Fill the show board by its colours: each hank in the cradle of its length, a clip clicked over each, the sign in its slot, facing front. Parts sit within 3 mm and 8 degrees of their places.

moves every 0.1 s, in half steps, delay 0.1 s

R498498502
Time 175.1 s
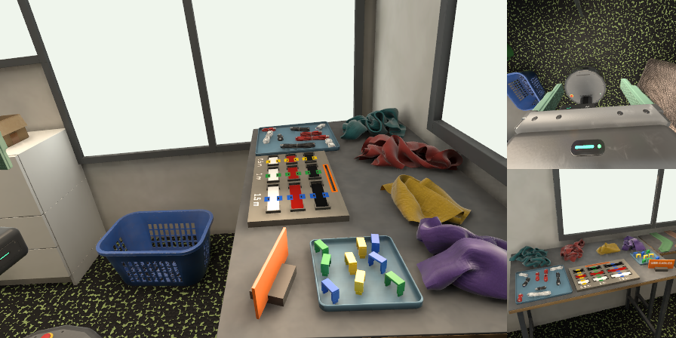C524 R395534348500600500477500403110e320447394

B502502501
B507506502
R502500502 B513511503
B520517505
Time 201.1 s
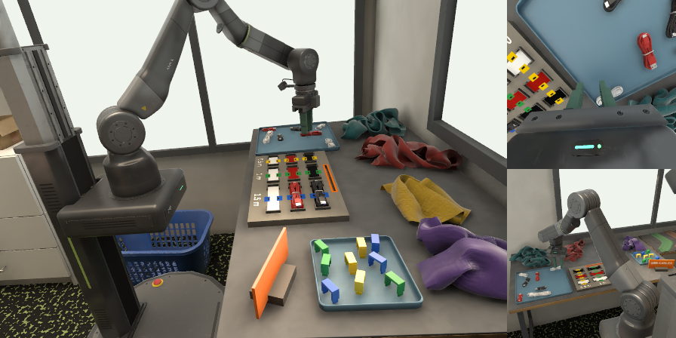C524 R534587522500600499552501586030e462473503

R521500593502466501500
R519502582501466498500
R516504568501470498500
R510504548502476501500
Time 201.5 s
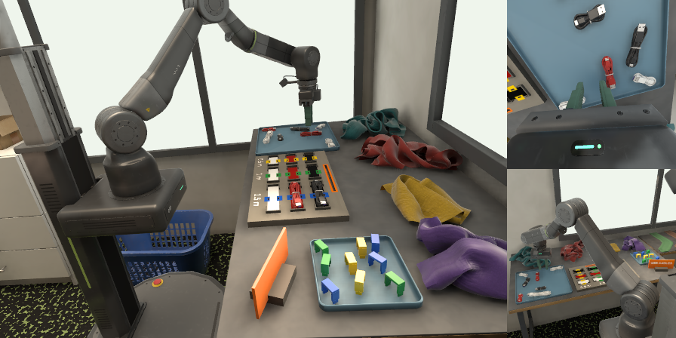C524 R539587543500600499527501596030e465482513

R505504532502484501500
R502500518501490498500
R500500506
R499498502
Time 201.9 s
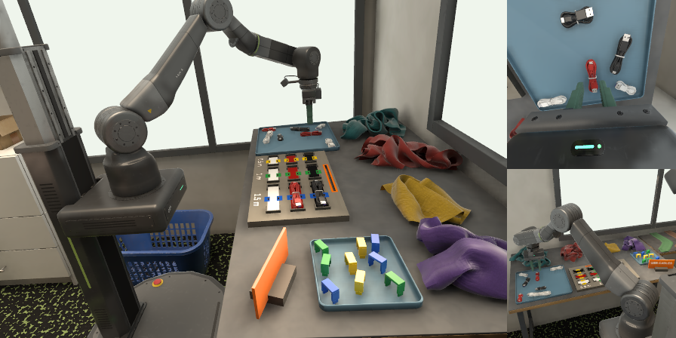C524 R541588552500600500514500599030e466486518

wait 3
R499498497
hold
R498498495
R498498495
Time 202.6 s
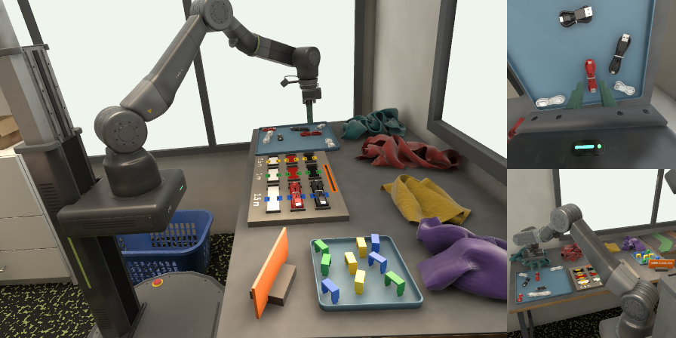C524 R541589552500600500513500599030e466486518

hold
R499498497
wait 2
R499508497
R501520498500498500500
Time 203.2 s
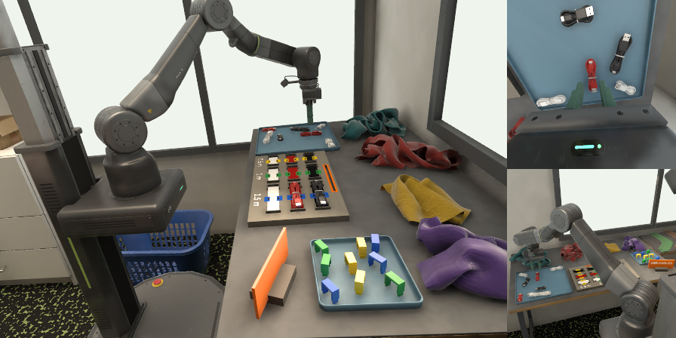C524 R541589551500600500513500599030e466486518

R501532498
R500540500
R498538499
R498530499500500500470
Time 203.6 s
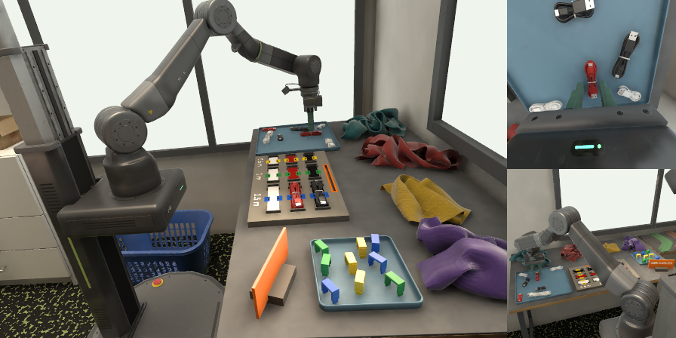C524 R542597552500600500513500599030e468490519

R499516497
R499506497
hold
hold
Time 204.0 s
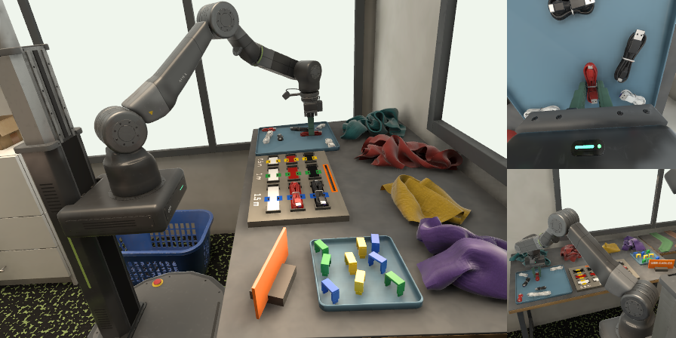C524 R542600551500600500512500599018e470492520

hold
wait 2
R498484499
R498468495500502500500
R492452482502510501500
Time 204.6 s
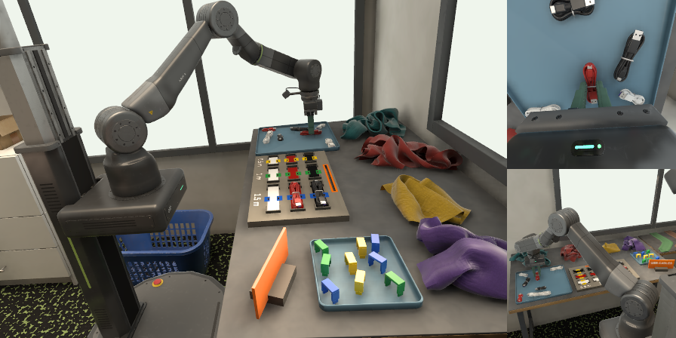C524 R542598551500600500513500599018e469491520

R487448465502520501500
R481456446500528500500
R476474432500534500500
R474486425500536500500
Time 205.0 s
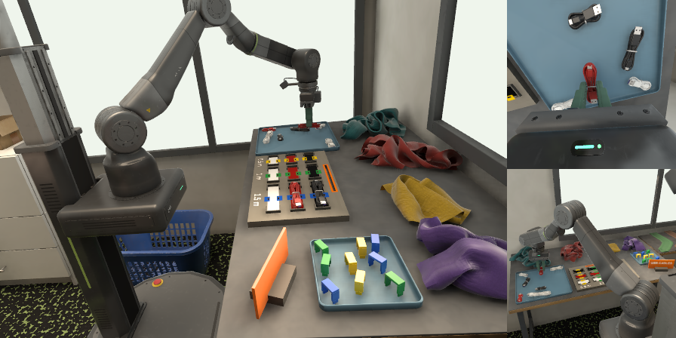C524 R539590544500600500526500597018e466483514

R475494423500534500500
R475498423500534500500
R475498423498534499500
R475498423498534499500
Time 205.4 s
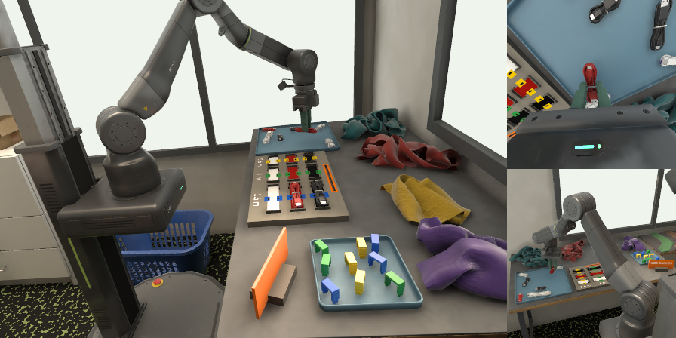C524 R534588528500600501551499586018e462475505

R475498423500536500500
R473498422500536500500
R473498422499534502500
R475498423500534500500
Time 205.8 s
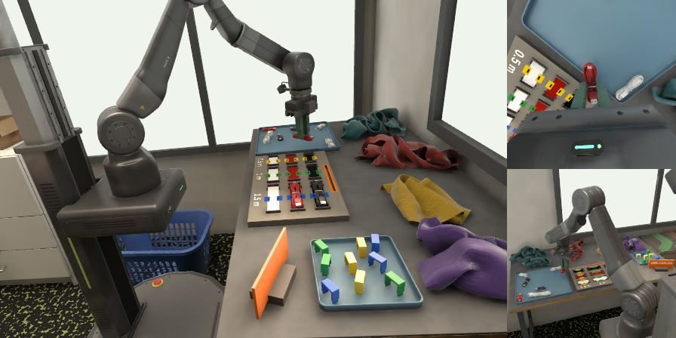C524 R529588511500600500573500569018e459469497

R475498423500534500500
R474498425500534500500
R474498425500534500500
R475498423500534500500
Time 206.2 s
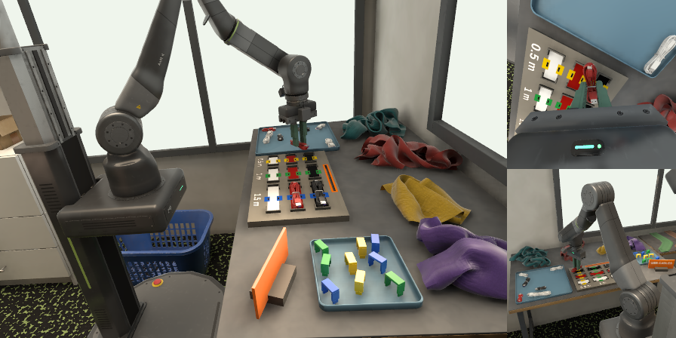C524 R523588492500600501590499544018e457465488

R473500422498534499500
R476502427498536499500
R476504432499534502500
R480506439500532500500
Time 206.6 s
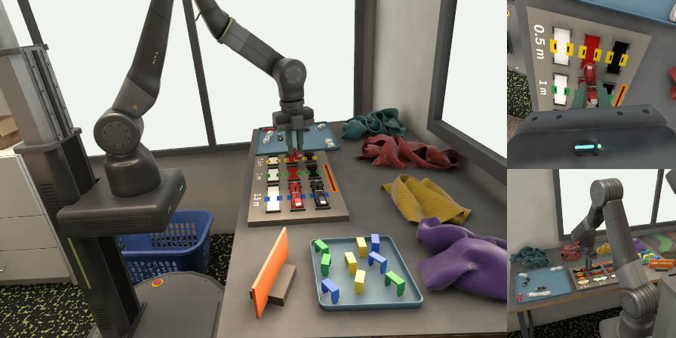C524 R518588477501600500598499522018e455462480

R483508449500530500500
R486508463500524500500
R490508475500516500500
R494504487498510499500
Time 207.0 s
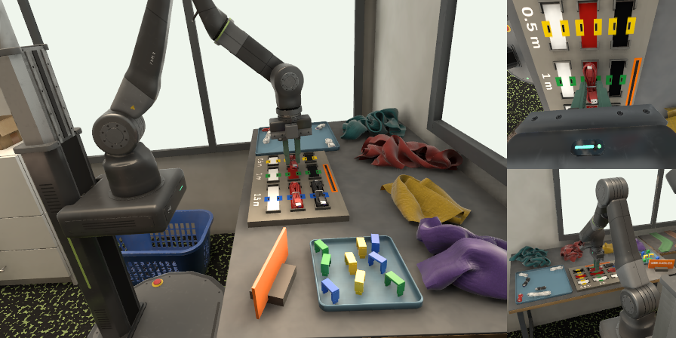C524 R515590466500600500600500500018e455461475

R496502494
R496500499500502500500
R498498499
hold
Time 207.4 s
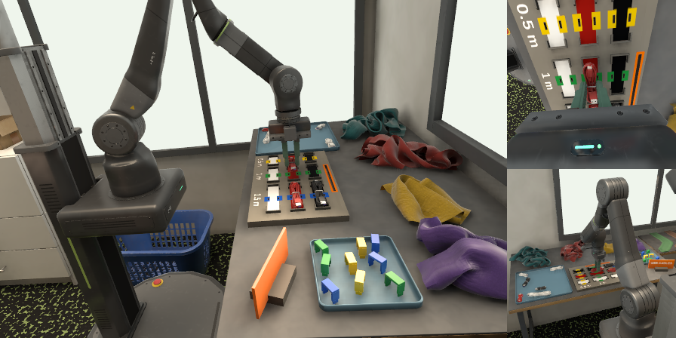C524 R514591464500600500600500495018e455461474

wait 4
R497500501
hold
R497498501
hold
hold
R498506499
R498512499
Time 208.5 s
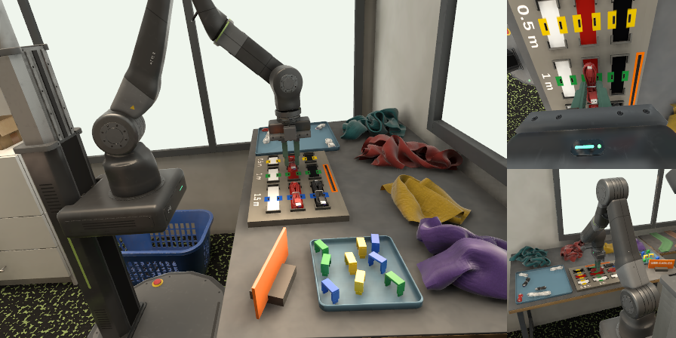C524 R514591464500600500600500495018e455461474

R498514499
R498514499
R498512499
R497510501
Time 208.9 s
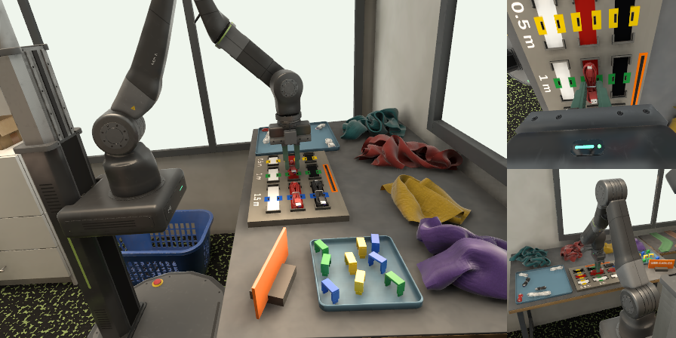C524 R514594464500600500600500495018e457463474

R497508501
R498508499500500500512
R500508500
R500508500
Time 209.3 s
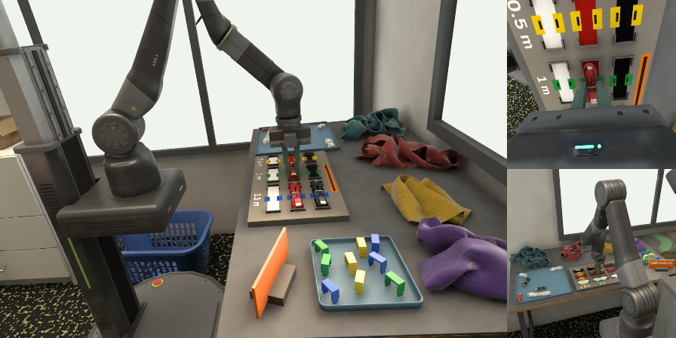C524 R514596464500600500600500495018e459464474

hold
hold
hold
hold
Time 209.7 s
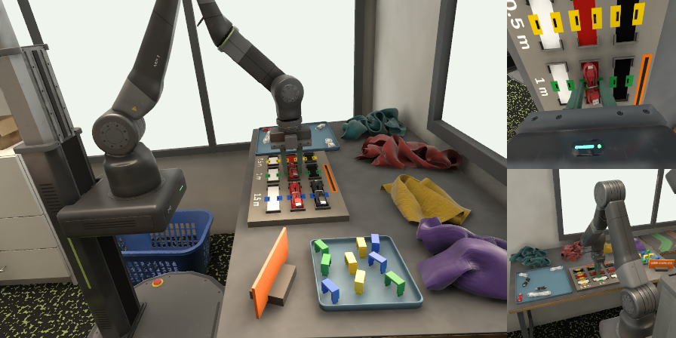C524 R514597464500600500600500495030e459464475

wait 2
R500498500
R504498500
R507500498
R505500498
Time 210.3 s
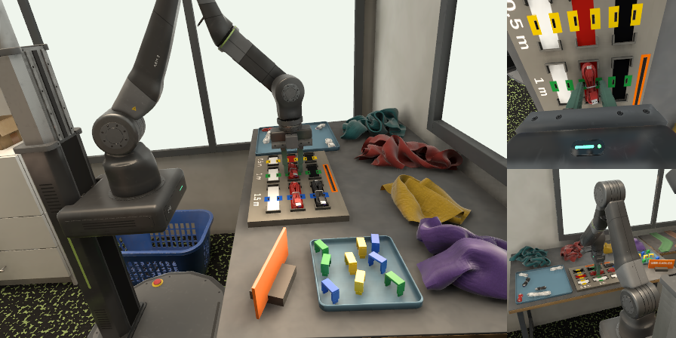C524 R515597464500600500600500495030e460465475

hold
R496498500
R493498502
R491498501
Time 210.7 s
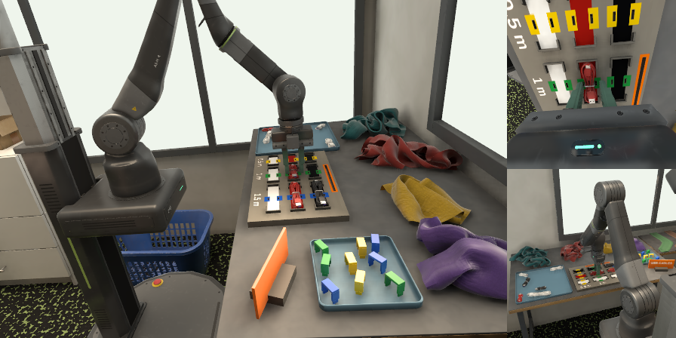C524 R515597464500600500600500495030e460465475

R492500499
hold
hold
hold
R497484501
